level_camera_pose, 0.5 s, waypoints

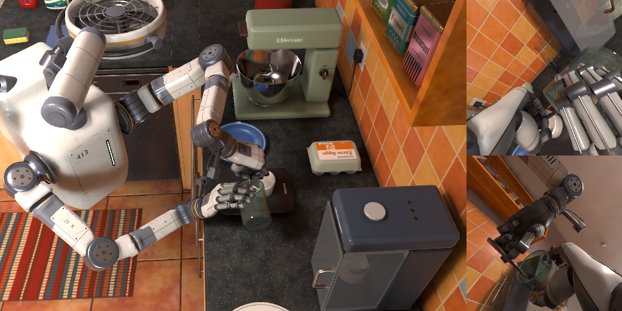R 54 962 704, 97 -5 -23, -7 -99 -9, 66, tips 17 6 124, 21 88 125, 4 88 125, -13 88 122, -28 83 109. L 59 979 790, 8 99 13, -100 8 1, 0, tips 18 -36 106, 19 -56 108, 5 -35 98, -10 -35 92, -21 -40 52. Camera 1112, 1 75 67, 100 -1 0
R514740426597495477493401491066t500500500i500500500m500500500r500500500l500500500 L515745448508599513400508501000t500500500i500500500m500500500r500500500l500500500

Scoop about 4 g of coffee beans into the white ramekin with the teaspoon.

R514740426597495477492401492052t501533495i500483499m500491499r501496500 Lt501494497i501505497m500500501r500500499l501500501
